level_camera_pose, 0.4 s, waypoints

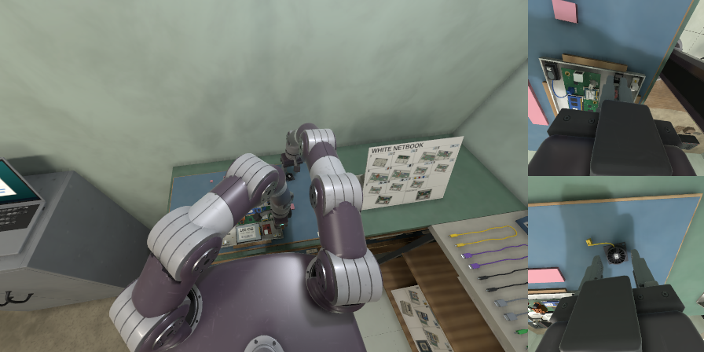R 127 794 594, 0 100 0, 96 0 29, 53. L 56 802 325, -1 100 0, 15 0 -99, 11. Base. Camera 851, 0 81 58, 100 0 0
R532699398500600500596500529053 L514701331499600500515500401011 B500500500

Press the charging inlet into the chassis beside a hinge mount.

L514702330500600500515500401000
